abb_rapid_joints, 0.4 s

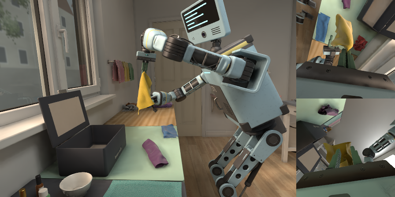R joints 78 23 -59 78 139 -57 -68, 525 37 198, -17 98 -2, -94 -16 29, 31. L joints 135 19 -79 81 96 -103 -10, 548 76 397, 19 -3 -98, 94 28 17, 3. Torso joints 410. Base. Camera 396 1146 389, 12 -98 -14, -99 -12 -5
T_ROB_R: MoveAbsJ [78.2,23.5,-59.1,77.7,139.5,-56.9,-67.7], vmax, fine, tool0;
T_ROB_R: g_MoveTo 30.9;
T_ROB_L: MoveAbsJ [135.2,19.3,-78.9,81.3,96.3,-103.0,-10.3], vmax, fine, tool0;
T_ROB_L: g_MoveTo 2.7;
Set_torso [409.8];
Set_base [0.0,0.0,0.0];

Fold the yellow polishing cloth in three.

T_ROB_R: MoveAbsJ [77.9,19.7,-59.6,77.2,137.4,-54.3,-67.1], vmax, fine, tool0;
T_ROB_R: g_MoveTo 27.9;
T_ROB_L: g_MoveTo 2.6;
Set_base [0.0,0.2,0.0];
